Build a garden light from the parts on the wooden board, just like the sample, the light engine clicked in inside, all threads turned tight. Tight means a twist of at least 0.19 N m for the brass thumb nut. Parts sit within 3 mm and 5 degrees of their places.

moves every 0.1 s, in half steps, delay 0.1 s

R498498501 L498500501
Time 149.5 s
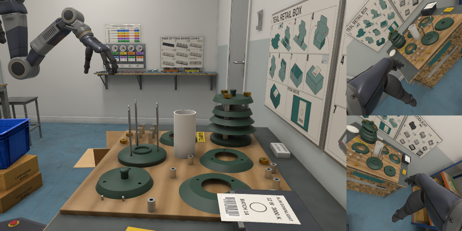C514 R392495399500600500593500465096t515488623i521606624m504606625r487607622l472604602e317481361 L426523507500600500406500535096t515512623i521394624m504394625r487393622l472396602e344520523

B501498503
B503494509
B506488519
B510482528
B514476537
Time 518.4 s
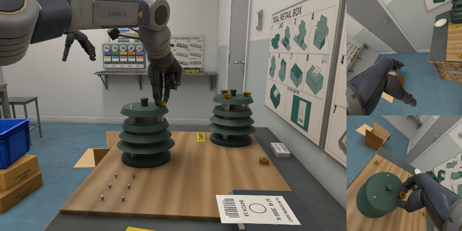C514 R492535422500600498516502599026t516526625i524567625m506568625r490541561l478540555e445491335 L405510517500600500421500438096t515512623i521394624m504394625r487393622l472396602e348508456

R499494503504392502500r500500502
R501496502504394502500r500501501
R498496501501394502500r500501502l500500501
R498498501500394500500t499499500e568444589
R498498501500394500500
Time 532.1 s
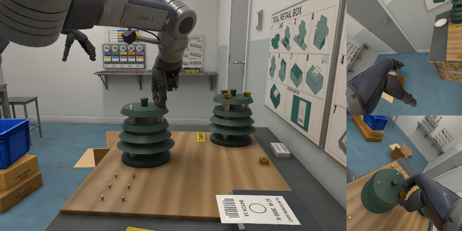C514 R492537422500600500479500598016t514531624i524562625m507562624r490541557l478541552e453486337 L405510517500600500421500438096t515512623i521394624m504394625r487393622l472396602e348508456

R494502499500530500500t509532486i497484494m498485493r500502499
Rt509533485i497483494
Rt509532486
Rm500486494
Rt505518494i498491497m501493497
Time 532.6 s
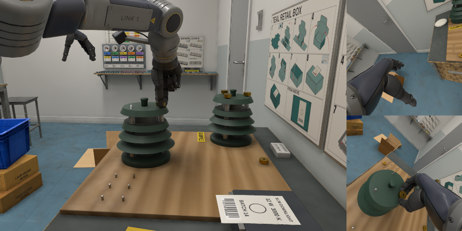C514 R492537422500600500503500600015t514531624i524562625m505561624r490543556l478542551e447489335 L405510517500600500421500438096t515512623i521394624m504394625r487393622l472396602e348508456

R493498500t500502500i500499500m500499500
R493496500t500499500i500501500m500502500
Rt500498500i500503500m499502500
Rt501497500i500504500m500503500
Rt501498500m500503500
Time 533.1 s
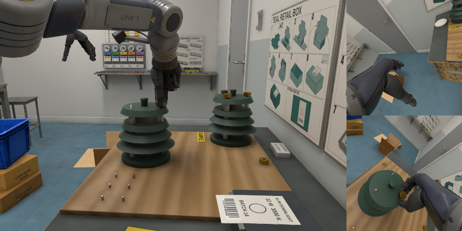C514 R492536422500600500503500600020t513528624i524564625m505563625r490543556l478542551e447489335 L405510517500600500421500438096t515512623i521394624m504394625r487393622l472396602e348508456

Ri500501500
Rt500499500r500499501l500499501
Ri499500500m501501500r500500503
R500498500t501499500m501501500r500499505l501498505
Ri500501500m501501500r500497505l501499503
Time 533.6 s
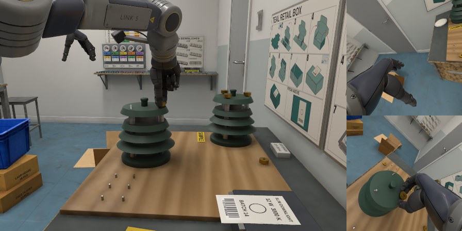C514 R491536422500600500503500600025t514526624i524567625m505566625r490543558l478541552e447490335 L405510517500600500421500438096t515512623i521394624m504394625r487393622l472396602e348508456

R499496498i500501500r500498505l501499506
Rm501501500r500500503
Rr500501503l500499504
Rr500500502l500500502
hold
R497498499500492500500r500499501
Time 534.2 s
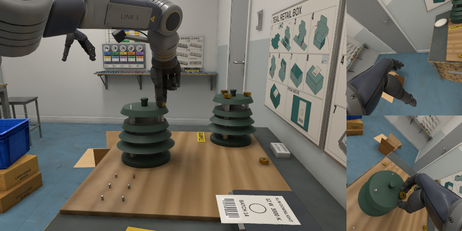C514 R492536422500600500503500600027t515526624i524568625m506568625r490541565l479539559e447489335 L405510517500600500421500438096t515512623i521394624m504394625r487393622l472396602e348508456

R497498499500460500500
R499498498499426498500
R500496500500412500500
R501494502501412502500e576450550
R498494501500442500500
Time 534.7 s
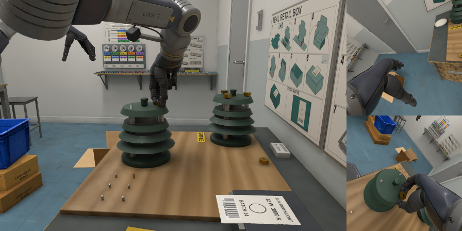C514 R492536422500600499458501591027t515526624i524568625m507568625r490540566l479539560e459483340 L405510517500600500421500438096t515512623i521394624m504394625r487393622l472396602e348508456

hold
R496498498500496500500
hold
hold
R497502499t500502500i500497500m500497500
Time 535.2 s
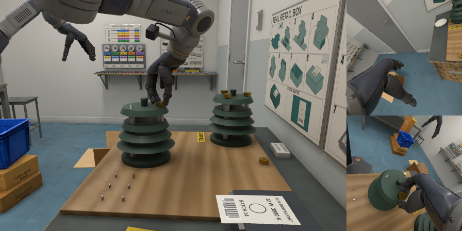C514 R492535422500600500435500576027t515526624i524568625m507568625r490540566l479539560e465478345 L405510517500600500421500438096t515512623i521394624m504394625r487393622l472396602e348508455

R497506499t500504500i500495500m500496500
Rm500496500
R497500499500502500500t500499500i500495500m500496500
R497500499502506499500t500506499i500497499m500497499
R497504499502514499500t502524492i498489496m499490496r500501498l500500498
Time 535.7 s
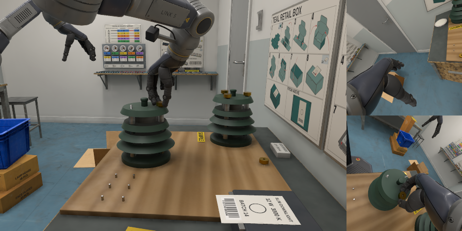C514 R492536422500600500436500577021t515527624i524563625m507564625r490540566l479539560e465479345 L405510517500600500421500438096t515512623i521394624m504394625r487393622l472396602e348508455

R499504498500528500500t505539483i497483493m499484492r500500497l501500497
R497504499500540500500t506542478i497481491m499481490r500500497
R498504501500546500500t506541479i497480492m499479490r500500497l501501497
R498502501500546500500r500500497e467518476
R498502501500530500500m496478489r500500497l500500498
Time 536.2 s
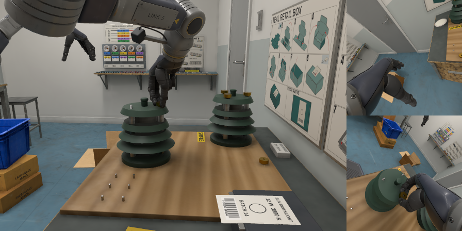C514 R491537422500600500460500592015t514532623i524559624m509563624r490540562l479540556e458483340 L405510517500600500421500438096t515512623i521394624m504394625r487393622l472396602e348508455

R500502500t508538481i497485494m495480491r500500497l500500498
Rt509533485i497489495m494483492l500500498
Rt509528489i497492497m494485494r500501497l500501498
R500502500499504498500t509523492i498494498m497487495l500501498
R501502502499520498500t508522493
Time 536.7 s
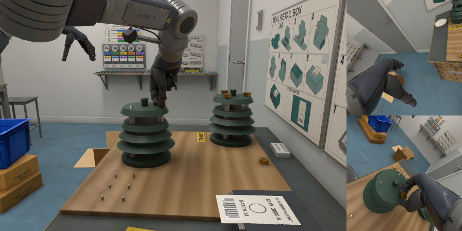C514 R491536422500600500472500596015t512531624i524559624m506564625r490540558l479540553e455485337 L405510517500600500421500438096t515512623i521394624m504394625r487393622l472396602e348508456

R503502501500534500500r499501499l500501499
R502502499500526500500t506524491i498492497l500501499
Rt506525490m500486494r499501499
R502502499t507527489i498491496m500485493r500502499
Rt507530487i498489496m499483492
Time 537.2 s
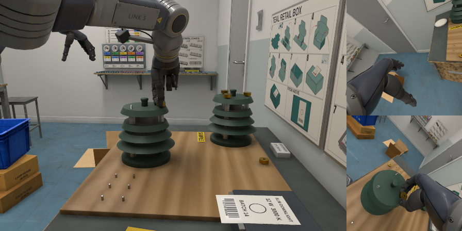C514 R491536422500600500489500599015t514531624i523559624m506564625r490542556l478542551e451487336 L404510517500600500421500438096t515512623i521394624m504394625r487393622l472396602e348508456

Rt506524491i499492497m499487494r500501500
R502498499t502508498i499497500m499495499r500499500
R502496499t500499500i500501500m500501500
R502496499t500498500i499502500m500502500
Rt500497500i500503500m500503500
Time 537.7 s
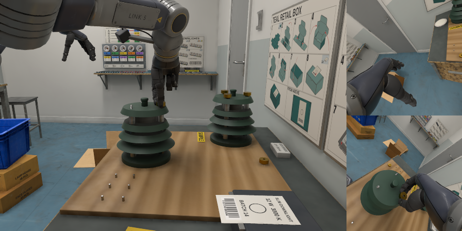C514 R491536422500600500489500599018t514529624i524560625m507565625r490542556l478542551e451487336 L405510517500600500421500438096t515512623i521394624m504394625r487393622l472396602e348508456

Rt500497500i500503500m500503500
hold
Ri500501500m500500499
R497498499m500499500
hold
R494498499
hold
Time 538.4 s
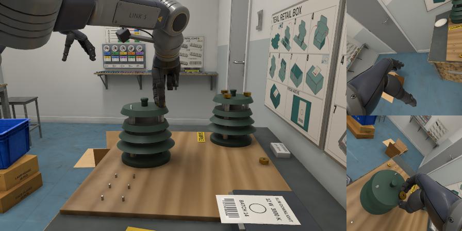C514 R492536422500600500489500599025t514526624i524564625m507567625r490542556l478542551e451487336 L405510517500600500421500438096t515512623i521394624m504394625r487393622l472396602e348508455

Ri500501500r500499502l500499501
Rt501500500i500502500r500497503l500498504
Ri500503500m500501500r500499506l501497504
Rl501499505
R499498498500498500500r500500503
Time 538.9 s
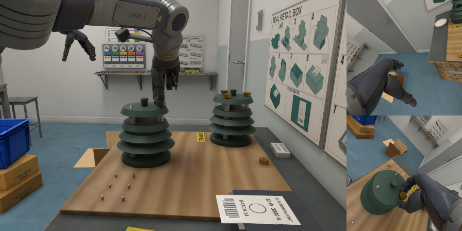C514 R491536422500600500489500599026t514526624i524566625m507567625r490540559l478540554e451487335 L405510517500600500421500438096t515512623i521394624m504394625r487393622l472396602e348508455

R499496498500476500500r500500502l500500503
R497496499500438500500r500500502
R498496501500414500500r500500502l500500502
R501496502500408500500r500500502e577450559
R499494503500428500500r500500502
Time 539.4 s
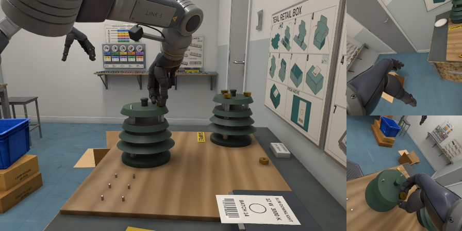C514 R491535422500600499451501587027t515526624i524567625m507568625r490540564l478539558e460482341 L405510517500600500421500438096t515512623i521394624m504394625r487393622l472396602e348508455

R498494501500466500500
R496498498
R495498496500500500500
hold
R498502501t500504500i500497500m500495500
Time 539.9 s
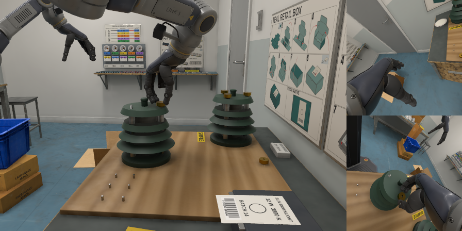C514 R491535422500600500425500567027t515526624i524567625m507568625r490540566l478540559e467476347 L405510517500600500421500438096t515512623i521394624m504394625r487393622l472396602e348508455

R499506503500500500500
R498506501t500504500i500497500m500495500
Rt500499500i500496500m500496500
R497502499500504500500m499500500
R497502499500508500500t500502499i500501500m500499499
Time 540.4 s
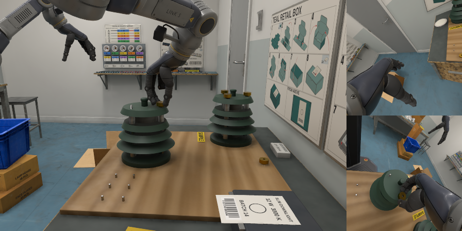C514 R491536422500600500425500567021t515527624i524563625m507564626r490540566l478540559e467477348 L405510517500600500421500438096t515512623i521394624m504394625r487393622l472396602e348508455

R499504498500520500500t502520494i499495498m499492496r500500499l501500499
R499504498500534500500t504534487i498487495m499484493r500500497l501500497
R497502499500544500500t505538483i497483493m499481491e469518468
R496500501502548499500t507539481i497482493m499480491r500500497
R496500501502538499500t509540479i496481492m499479489r500500497l500500498
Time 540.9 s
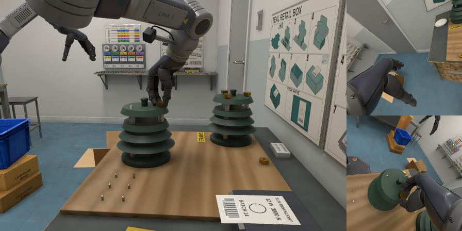C514 R492537422500600500444500583015t512531623i524561624m506562625r490540563l479540557e463480343 L405510517500600500421500438096t515512623i521394624m504394625r487393622l472396602e348508455

R497500502500518500500t512540479l500500498
Rt513538481i497483493r500500497l500501498
Rt514536483i498484494m501481491r500501497l501501498
Rt514534485i497486495m501483492l500501498
R498500501500514500500t513530487i496488495m502485493r500501498l500501498
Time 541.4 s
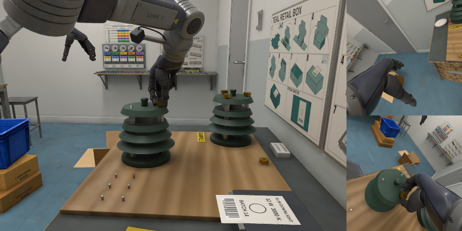C514 R491537422500600500459500591014t509532623i525560624m504562625r490540559l479540554e459483340 L405510517500600500421500438096t515512623i521394624m504394625r487393622l472396602e348508455

R496500501499540498500t512527489i497489495m502487494r500501498l500501498
R496500501499544498500t512525491i498489496e466516477
Rt513524491i498490496m499487494r499501499
R497500499500506500500r499501499l500500499
Rt514525491
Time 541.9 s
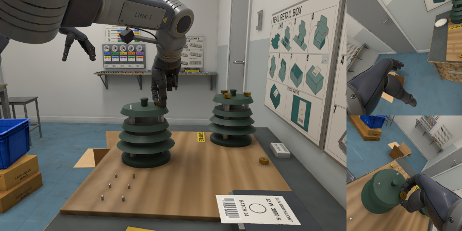C514 R492537422500600500480501598015t509531623i524560624m506562625r490542557l479542551e453485336 L405510517500600500421500438096t515512623i521394624m504394625r487393622l472396602e348507455

Rt515529489i497488496m499485494r500501499
R496500501500508500500t515532487i497486495m499484493
R496500501500518500500t516532486
R494500499500520500500
Rt516531487i497487495
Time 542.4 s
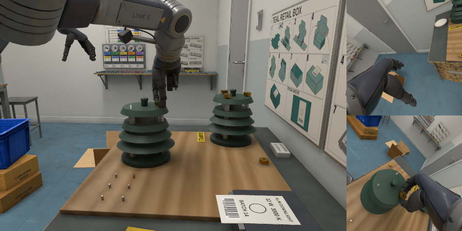C514 R492537422500600500487501599015t510531623i524561624m507562625r490543556l478542551e452486336 L405510517500600500421500438096t515512623i521394624m504394625r487393622l472396602e348507455

Rt517530488
hold
Rt517529488i498487495m498485493
R496498501t509515496i499494498m499492497
R494496499t499500500i500499500m501500500
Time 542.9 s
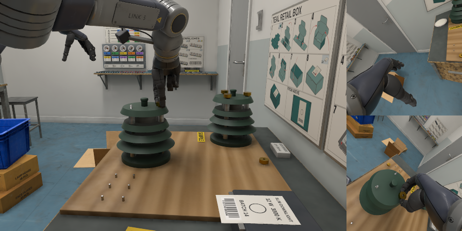C514 R492537422500600500491500600016t510531623i523561624m506562625r490543556l478542551e451487335 L405510517500600500421500438096t515512623i521394624m504394625r487393622l472396602e348507455

R496494498t500499500i500501500m501502500
Rt500498500i500503500m501503500
R497496499t501497500i500504500m500503500
Rt501497500
Ri500501500m500502500
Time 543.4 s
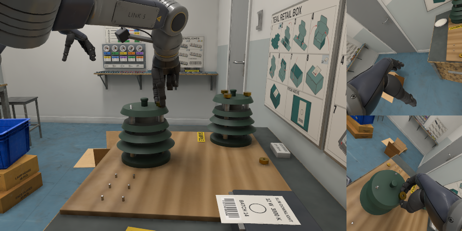C514 R491536422500600499491501600022t509527624i523564625m507566625r490543556l478542551e451487335 L405510517500600500421500438096t515512623i521394624m504394625r487393622l472396602e348507455

Rt502498500r500498502l500499501
R499498498500498500500t504500500i500501500r500498506l500498505
R497496499500474500500t504500501m499500500r500499505l500498504
R497496499500436500500t503501501i501502501r500499503l500500504
R500496500500412500500r500500505l501500504
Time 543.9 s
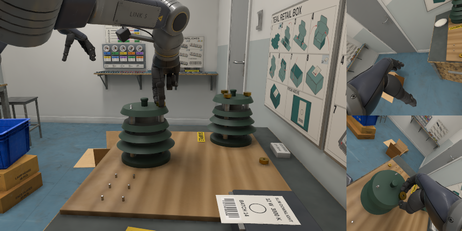C514 R491536422500600499483501599027t513525624i523566625m507568626r490541560l478540554e453486336 L405510517500600500421500438096t515512623i521394624m504394625r487393622l472396602e348507455

R501496502500404500500t501500500l501499504e579450561
R498494501501426502500t501500500
R498494501501466502500r500500502
Rl500500501
hold
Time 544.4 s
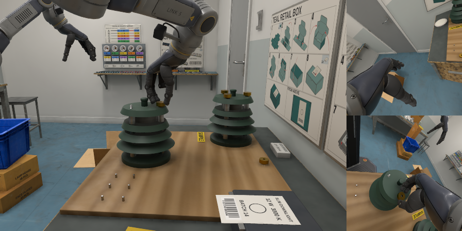C514 R492535423500600500426500567027t515526625i524568626m506568626r490540565l479539559e468476348 L405510518500600500421500438096t515512623i521394624m504394625r487393622l472396602e348508455

R496500498
hold
hold
R498502501
hold
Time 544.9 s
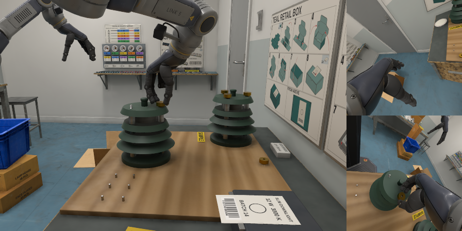C514 R491535423500600500426500567027t515526625i524568626m506568626r490540566l478539560e468476348 L405510517500600500421500438096t515512623i521394624m504394625r487393622l472396602e348508455

hold
hold
R499504498t500506500i500494500m500495500
R501508497
Rt500506500i500494500m500494500
Rt501508497i499496498m500496498
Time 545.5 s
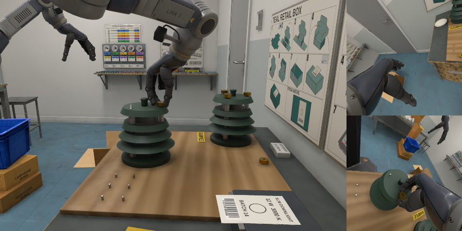C514 R492536422500600500426500567020t515528625i524564626m506564626r490540566l478539560e468477348 L405510517500600500421500438096t515512623i521394624m504394625r487393622l472396602e348508455

R497502499499504498500t502524491i498489496m500489495r500500497l501501498
R497504499499512498500t504537483i497483493m499483491
R497504499502528499500t505538482i497482493m499482491r500500497l501500497
R498504501502540499500t505540480i497482492m499481490r500500497l500500498
R498504501500548500500t506539480r500500497l500500498e469518468
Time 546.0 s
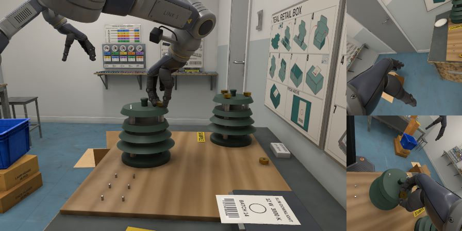C514 R492537422500600500433500574015t514531624i524560625m506563625r490540563l479540557e465478346 L405510517500600500421500438096t515512623i521394624m504394625r487393622l472396602e348508455

R498504501500546500500t507536483i496485494m498481491r500500497l500500498
R498502501500530500500t509533485i496488496m497483493r500500497l501501498
Rt511530487i497490496m498484493l500501498
Rt512527489i497490496r500501497l500501498
Rt512524491i497491497m500486494l500500498
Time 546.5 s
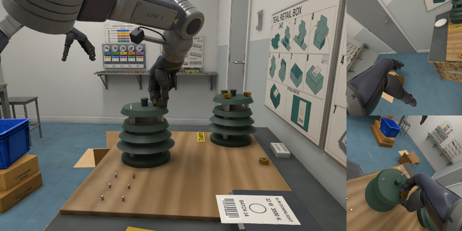C514 R491537422500600500459500591014t509532623i524559624m505564625r490540559l479540554e459482340 L405510517500600500421500438096t515512623i521394624m504394625r487393622l472396602e348508455

R499502503500504500500t512522492i497492497m499487495l500501498
R501502502500522500500m499488495r499501499
R501502502501536497500t512522492i498492497l500501499
R501502502501528497500t513524491i498491497m500487495r500501499
Rt513527490i497490497m500486494r500502499
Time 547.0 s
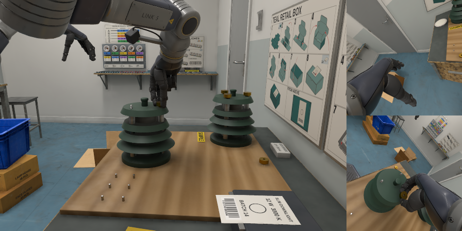C514 R491537422500600500471500596015t510532623i524559624m505564625r490542557l478542551e456484338 L405510517500600500421500438096t515512623i521394624m504394625r487393622l472396602e348508455

Rt514528488i497490496m500485493
hold
R501502502500502500500
Rt511521493i498493498m500489496
R501498502t504507499i499497500m500496499
R501496502t500499500i500501500m500501500
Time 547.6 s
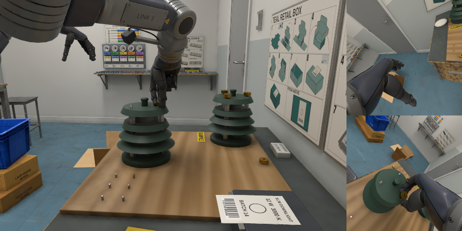C514 R491537422500600500475500597014t510532623i525559624m506564625r490543556l478542551e454485337 L405510517500600500421500438096t515512623i521394624m504394625r487393622l472396602e348508456

R501496502t500498500i500502500m500502500
Rt501497500i500504500m500503500
Rt501497500i500503500m500504500
Rm500501500
Rm500499500
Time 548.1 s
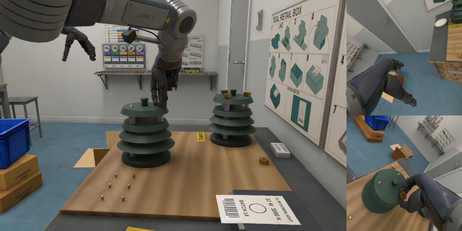C514 R492536423500600500476500597023t510527624i525563625m506568625r490543556l478542551e455485337 L405510517500600500421500438096t515512623i521394624m504394625r487393622l472396602e348508455

hold
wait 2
R497498499
R496496498
hold
hold
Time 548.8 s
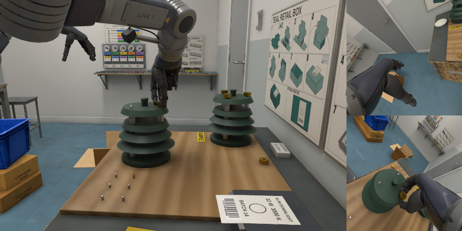C514 R492536422500600500476500597024t510526624i525564625m506567625r490543556l478542551e454485337 L405510517500600500421500438096t515512623i521394624m504394625r487393622l472396602e348508455

hold
Rt502496500i499506500m500504500r500500503l500500502
Rt503496500r500498506l500499503
Rt504497500i499506500r500496505l500499503
Rm501502500r500498505l501498505
R497486499r500501503
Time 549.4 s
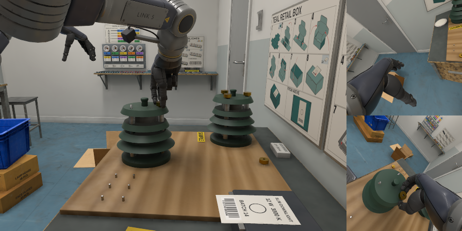C514 R491536422500600500476500597032t514523624i524570625m506570625r490540561l478541554e454485337 L405510517500600500421500438096t515512623i521394624m504394625r487393622l472396602e348508455

R497462499r500501503l501499504
R492442513500498500500r500500502l500500502e524476496
R479432533500496500500
R463454556500492500500r500499501l500500501
R453496577500488500500
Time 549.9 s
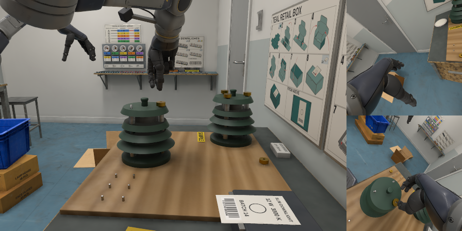C514 R489524427500600500474500596033t514523624i524571625m507571625r490541565l478540559e459481337 L405510517500600500421500438096t515512623i521394624m504394625r487393622l472396602e348508455

R448530585500488500500e524506558
R448546585500488500500
R449550582500488500500
R448550580502488499500
R449552579502488499500
